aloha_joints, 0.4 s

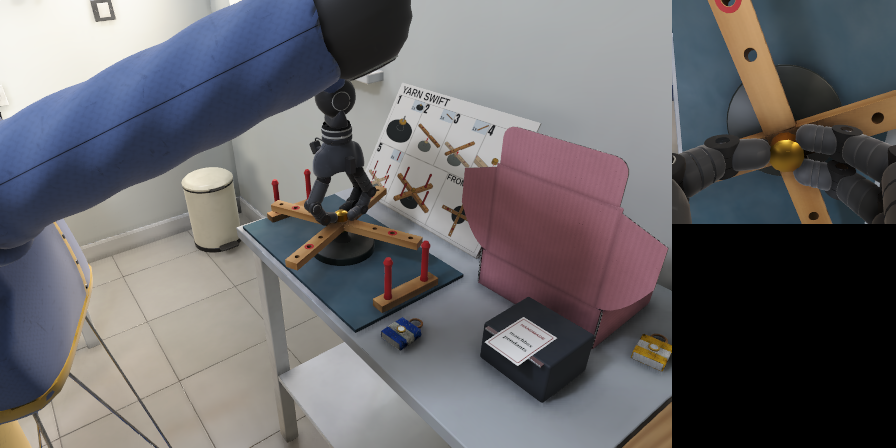R joints 113 8 -107 102 -72 19 163, 679 134 84, 0 0 -100, 93 36 0, 18, tips 0 -21 158, 15 19 160, -15 19 160. Torso joints 517. Base. Camera 462 -778 617, 19 84 -50, 97 -25 -4
[1.968, 0.141, -1.862, 1.785, -1.258, 0.330, 2.842, 0.12, 0.000, -0.021, 0.158, 0.015, 0.019, 0.160, -0.015, 0.019, 0.160, 0.517, 0.000, 0.000, 0.000]

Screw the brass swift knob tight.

[1.969, 0.137, -1.863, 1.781, -1.260, 0.336, 2.829, 0.11, 0.000, -0.022, 0.158, 0.015, 0.019, 0.160, -0.015, 0.019, 0.160, 0.517, 0.000, 0.000, 0.000]
